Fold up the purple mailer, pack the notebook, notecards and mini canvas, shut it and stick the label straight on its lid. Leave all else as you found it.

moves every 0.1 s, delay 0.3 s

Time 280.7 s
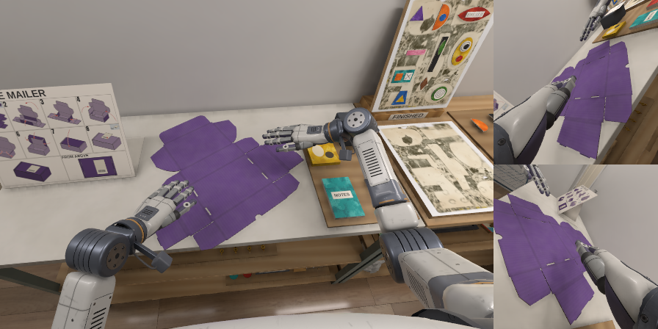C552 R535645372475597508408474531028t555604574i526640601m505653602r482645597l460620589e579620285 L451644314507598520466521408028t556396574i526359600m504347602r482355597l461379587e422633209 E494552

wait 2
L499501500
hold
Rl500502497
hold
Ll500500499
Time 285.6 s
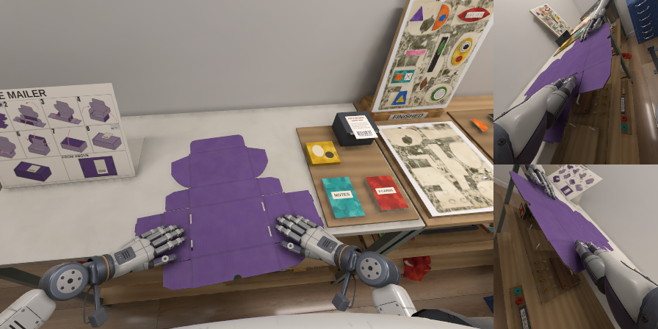C552 R537675305480596520430472566031t555604574i526644596m504655600r482645597l461620589e574625202 L434673298518597516425523439031t556396574i526356596m503345599r483354594l461379588e375603208 E494552

R499508487497503498500m501489511r501495506l499504494e503493489 L497507498497505503500i501501502r500502504
R498507485496503498500m501489512e503492488 L497506498497505503500m504514514
R498507485496503498500i500497504m501488512l500499500e500493489 L497506497496504503500i500503503r500501502
R498507485496502497500m502488512 L496507497496504503500i500503503m504514514r500502502
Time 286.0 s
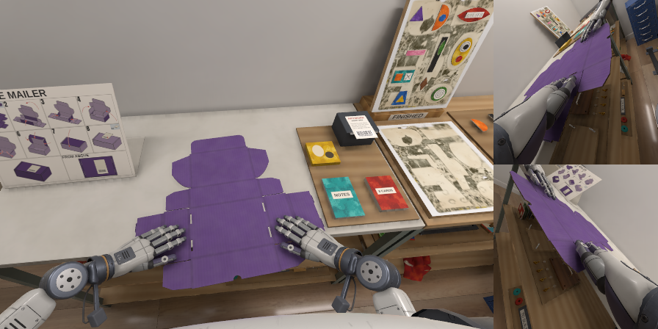C552 R536675304480596521432471567031t555604574i526644596m504655600r482645597l460621588e574624201 L433674299519597516423525441032t556396574i527354595m504344598r482353594l461379588e375604209 E494552

R498507485496502497500i501497504 L495507497496505504500i500503503m504514514
R498508485496502497500i501497503l499504495e496494489 L495507497497505504500i500502502r499502502l500501500
R498508488496502497500i501497503e499495492 Li500503503m503514515
R499508492i501497503m502488512l499504494e499498497 L497508497i500502502m503515515r499502502
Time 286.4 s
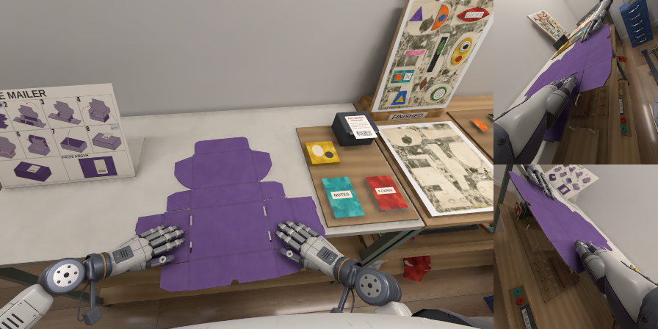C552 R535675300480596522435470570030t555604574i526644597m504654601r482645598l461619590e575621196 L432674299520597515421525443031t556396574i527356596m504345599r483354596l461379588e375603210 E494552

Rr502496505e497501500 L498508497496502503500i499503503r500502503l499496495
Rl500499500 Li499502501m503515515
Ri502497503r502496504 L498508496496501504500i499503502m503516515r500502502
Rm503487513r502493507l500499501 Li499502500r500502502
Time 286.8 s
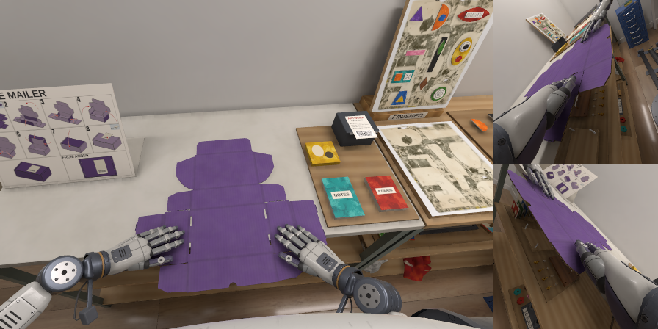C552 R534675297481595523438470572030t555604574i526644597m504654601r482645598l460621587e575618192 L432674299520597515419525446031t556396574i528356597m505345600r482355597l461381590e374603211 E494552

Rl500504495 Li499501499
Rm503487513r502496504 Li499500498m503516515
R501496498496498498500m503487513l499504494 L502500492496503504500i499502500
R502475503496497498500l499503496 L510484485496506504500m503517516
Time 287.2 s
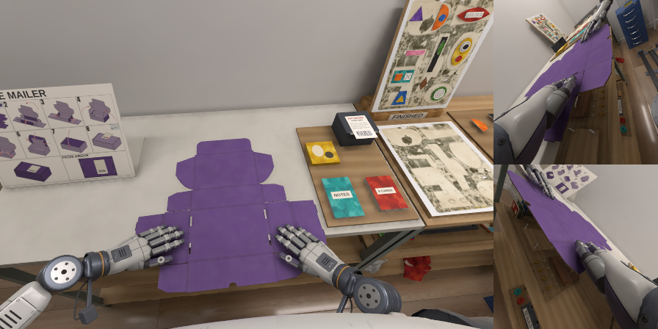C552 R534675296481595523438470573030t555604574i526643597m504654601r482645598l461619590e574618192 L432674299520597515419525446030t556396574i527356597m505346601r482355597l461379588e374603211 E494552

R507466518497494498500i501499501m502488511l499502497e511511521 L524479477496510504500i500502503
R514474537498489499500i499502498m500499500r499503497e528518547 L540486470497515504500m503513510r500499499
R521487550499484500500m498509491r499504496l500499501e542517567 L547496469498517504500m501505503l500501500
R525494556500483501500i499502498m498511489l500502497e542511575 L545501472498515503500i500500501m500498498
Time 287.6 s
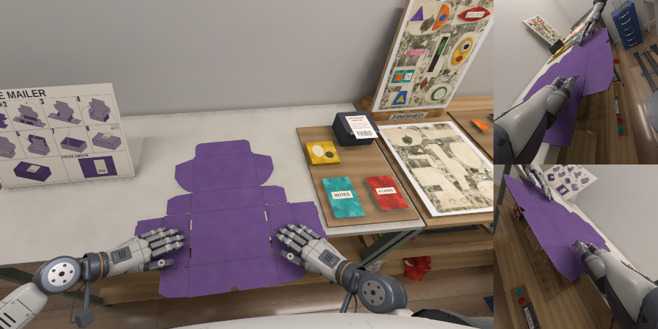C552 R535671296481596521437472572025t555604574i528641599m506646610r484641601l461621588e576618192 L433671296520597513418523448026t556396574i526358596m504352608r482356599l461379588e373600210 E494552

R526496559500483501500m498508492e535506577 L536505477498512502500i500499500m500494496
R525495558501483501500m499504496e525502576 L524509484499508501500i500498499m499494495l499496495
R524495557501483502500e516498574 L514513490499505500500m499495496
R524496558501483502500e508494575 L507516495
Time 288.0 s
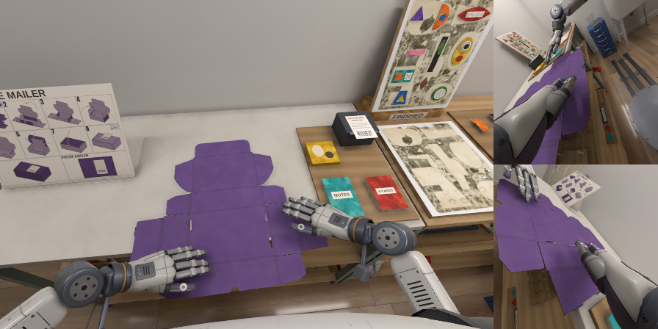C552 R544663317477596516422472556028t555604574i527643597m505651605r483645598l461620589e589624215 L452668282517598506407518468022t556396574i526358598m506360614r482355598l461381590e373602211 E494552

R520500558501484502500e498492574 L503514498m500499499
R513506557501487502500
R503513555501492503500 Lm499499499
R493520553502496503500
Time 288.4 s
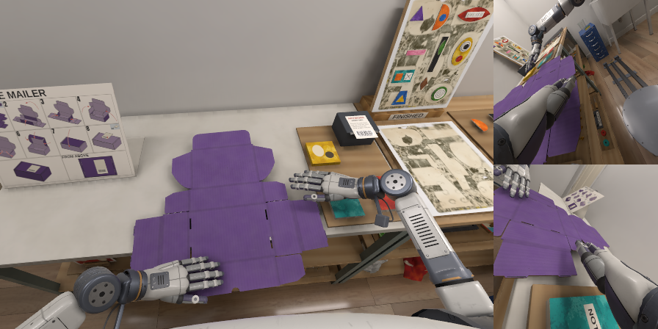C552 R553661338472595511412470537029t555604574i527643597m504653602r483645598l461621588e598624247 L457672279517598504405517474027t556396574i526356597m505353608r482355598l461380588e377607211 E494552

R483525549502498503500 Lm499498498
R477526544501500503500 Lm499497497
R471520533l499502497 Lm499496496
R465512518 Lm499496496
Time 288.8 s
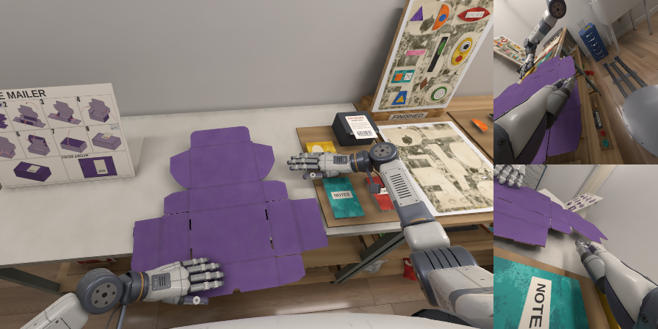C552 R554667364466594508409465523029t555604574i527643597m504653602r483645598l461621588e591620275 L458674278517598504405517474027t556396574i526357597m505351607r482355598l461379588e378608211 E494552

R462506506 Lm499497497r500500499
R460502500 Lr500500499
R469501499 Lm499499498
R484501499 Lm500501501r500501501
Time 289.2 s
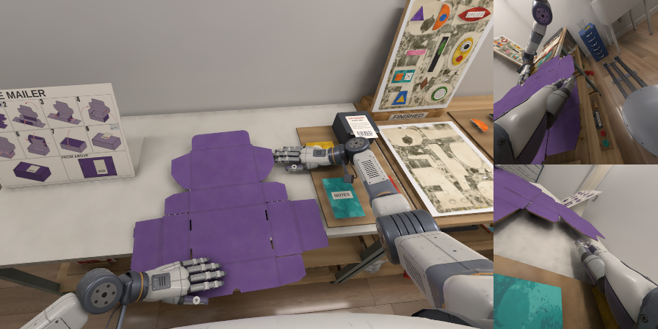C552 R541674375464593509410463523029t555604574i527643597m504653602r483645598l461620588e577615292 L458674278517598504405518474030t556396574i526357597m504346602r482355597l461379588e378608211 E494552

R497500500 L500494501r500500501
L500483502m501501502
L506480511501499500500r500500501
L516486524501497498500e515520510
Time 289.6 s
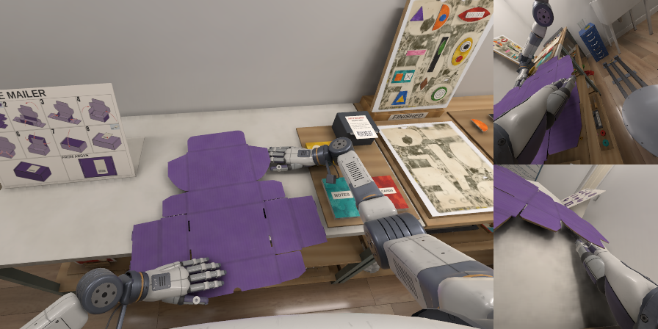C552 R531674375464593509410463524029t555604574i527643597m504653602r483645598l461620588e572618291 L458674278517598504405517474030t556396574i526357597m504345600r482355596l461379588e378608211 E494552

L526493537501494497500
L530497543501493496500r500499499
L532499545502493496500r500499498
L532499544502493496500l500501500
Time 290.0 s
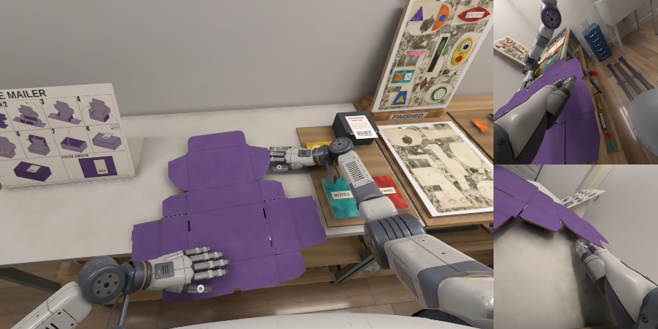C552 R531674376464593509410463524029t555604574i527643597m504653602r483645598l461620588e572618291 L461667283518598505406519472030t556396574i526357597m504346602r482355597l461379588e380610214 E494552

L525505534501495497500
L513517517r500499498
L502523503l499496495
Ri499501499 L496520498
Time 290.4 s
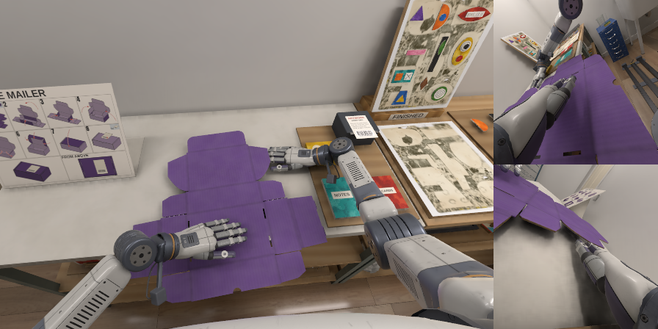C552 R531674376464593509410463524029t555604574i527643597m504653602r483645598l461621588e572618291 L475666303523597509411525462030t556396574i526357597m505346602r483356599l461380589e394624224 E494552

L494516497m500503503r500499498
L494517496500500501500m500504504r500504504
Ri500501499 L494516496m500503503r500504504
Li501502502r500502501
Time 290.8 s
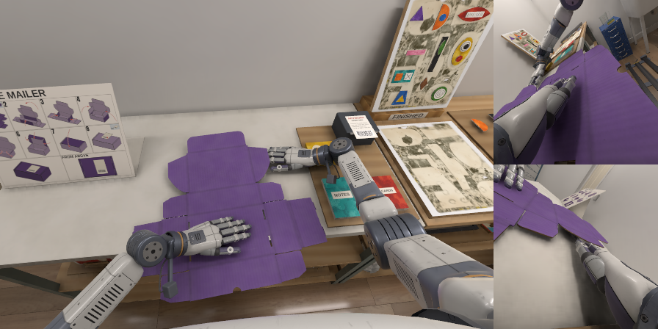C552 R531674376464593509410463524029t555604574i526643597m504653602r483645598l460621588e572618291 L477674306524596510411526462031t556396574i526356597m505344600r483355597l461380589e398627227 E494552

Ri501501499 Li501503503r500505504l500498497
Ri501501498 Li501504504r500505504
Ri501502498 Lm500506506r500505504l500499497
Ri501501498 Lm500506507r500506504
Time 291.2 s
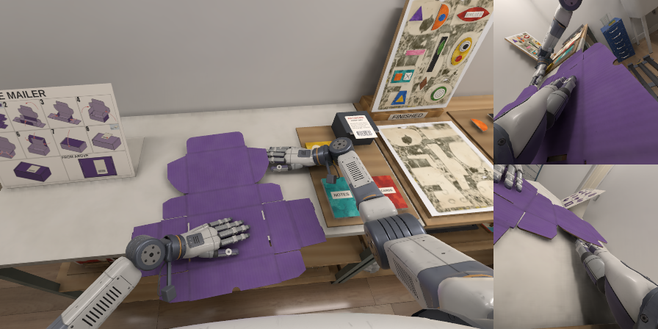C552 R531674376464593509410463524030t555604574i526644597m504653602r483645598l460621588e572618291 L476676306526596513412529462033t556396574i526353593m504342597r482353595l460378587e397626226 E494552

Ri501500499 Lr499505503l499499497
R494494501500497500500 Li501504505m500507508l500500499
R485483501500491499500 Li501505506m500507509l500500501
R485466497500488498500i500499500 Li501505507m500508510r500505506
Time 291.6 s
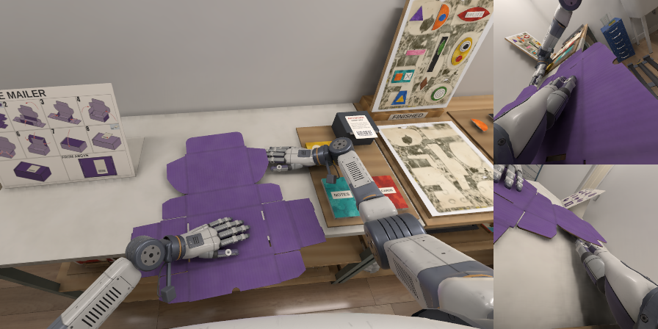C552 R531674376464593509410463524030t555604574i527645596m504653602r483645598l460621588e572618291 L476676306527596513412530462034t556396574i527353592m504342595r482352593l460377585e397626226 E494552

R495449491499488497500l500499500 Li501506507m499509511l500501502
R505441481499489496500 Li500506508r499505507l500501501
R510442471500489496500i500502498l500502497 Li500508510m499510512
R511450460500488496500i501503498 Lm499510512r499506508
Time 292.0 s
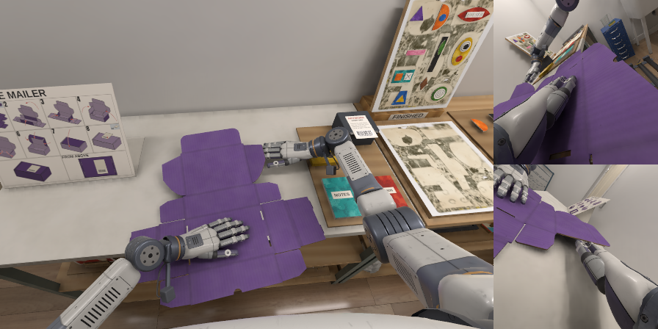C552 R527667375465593506408464514029t555604574i527642598m504653602r483645598l460621588e572616294 L476676306527595513412530462034t556396574i527353592m505342596r483353592l460377584e397626225 E494552

R512457453499488496500 Li500509510m499511513r499506508l500501502
R512469446499488495500i502504497 Li500508509m499513514l500500501
R513482441500487495500l499503496 Lm499514515r498506507
R512496439500486495500i503505495 Li499508509l500500499
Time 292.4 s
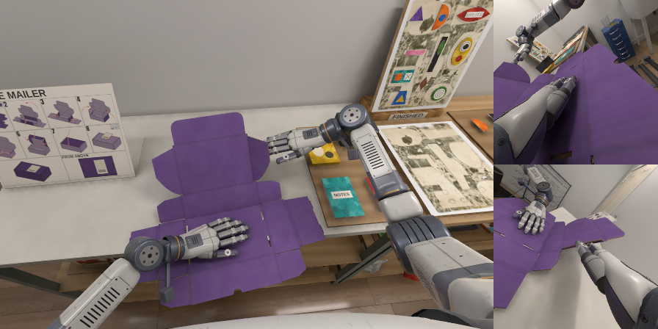C552 R531642361472596500404472497028t555604574i525640600m504653602r483645598l461620589e582616289 L476676306528595513413531462033t556396574i527354594m505343598r483353594l460377585e396626225 E494552

R511508441500486496500i504506493 Li499508509m499514514r498506506
R509515451500488496500 Lm499514514l500500499
R506517466500492497500i504504495 Li499508508r499506506
R503513482500495499500 Lm499515514r499506507
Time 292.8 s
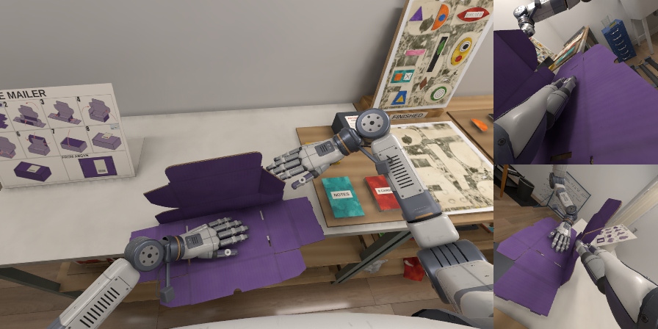C551 R536636339479598497404479482028t555604574i525641600m504653602r483645598l461620588e594617277 L476675306528595514413531463031t556396574i527355596m505345600r482355596l460377586e396626226 E494552

R501507493 Lr499506507
R498496514499502501500i502501498 Li500509508m499515514
R493483540499508502500i502500499 Lm499515514r499505505
R489481561499513504500i501500501
